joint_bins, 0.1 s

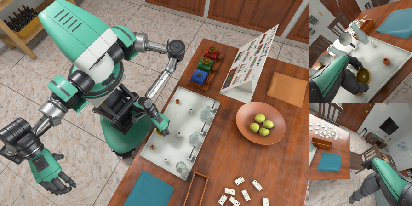R joints 107 82 -40 110 -99 115 -142, 397 -418 435, -1 0 -100, 94 -34 -1, 96, tips 15 -12 123, 21 106 124, 4 106 125, -13 107 122, -28 104 102. L joints 97 28 -99 116 44 -79 91, 477 -16 71, 0 0 -100, -100 8 0, 48, tips 15 -11 125, 24 -74 125, 6 -74 125, -10 -40 59, -21 -40 54. Torso joints 183. Base. Camera 755 -260 1092, -36 31 -88, 78 62 -10

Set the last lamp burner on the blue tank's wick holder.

129 128 128 127 128 129 128 255 128 128 128 128 128 128 128 128 128 128 128 128 128 128 128 130 135 131 133 134 112 143 87 128 128 128 128 128 128 128 128 128 128 128 128 128 128 128 127 128 128 128
